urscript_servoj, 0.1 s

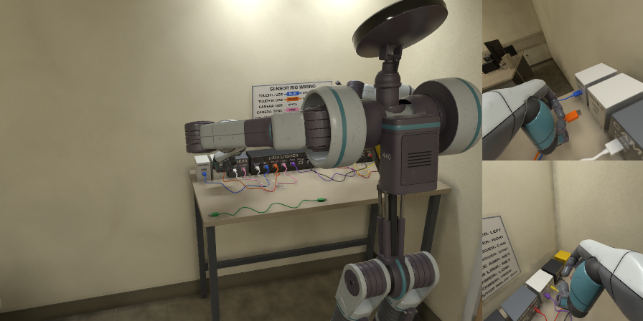R joints 82 51 -71 118 28 -107 135, 725 -270 325, 56 8 -83, 27 -96 9, 4, tips 24 41 133, 26 76 135, 9 54 93. L joints 84 44 -92 85 43 -92 140, 788 369 75, 26 -1 -97, -3 -100 0, 0, tips 24 -46 133, 28 -66 136, 9 -56 79. Torso joints 555. Base. Camera -958 671 817, 91 -21 -36, -23 -97 -2
servoj([1.4324, 0.8856, -1.2395, 2.0528, 0.4943, -1.8704, 2.3632]) # right
rq_move(247) # right
set_thumb([0.024, 0.041, 0.133]) # right
set_index([0.026, 0.076, 0.135]) # right
set_middle([0.009, 0.054, 0.093]) # right
servoj([1.4577, 0.7659, -1.6090, 1.4822, 0.7492, -1.6122, 2.4448]) # left
rq_move(255) # left
set_thumb([0.024, -0.046, 0.133]) # left
set_index([0.028, -0.066, 0.136]) # left
set_middle([0.009, -0.056, 0.079]) # left
set_torso([0.555])
set_base([0.000, 0.000, 0.0000])

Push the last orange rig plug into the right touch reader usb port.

servoj([1.4314, 0.8857, -1.2402, 2.0524, 0.4942, -1.8700, 2.3635]) # right
set_middle([0.009, 0.054, 0.092]) # right
servoj([1.4389, 0.7598, -1.6056, 1.4432, 0.7394, -1.5972, 2.4562]) # left
set_thumb([0.025, -0.054, 0.130]) # left
set_index([0.029, -0.059, 0.132]) # left
set_middle([0.009, -0.056, 0.078]) # left
set_base([0.000, 0.000, -0.0001])
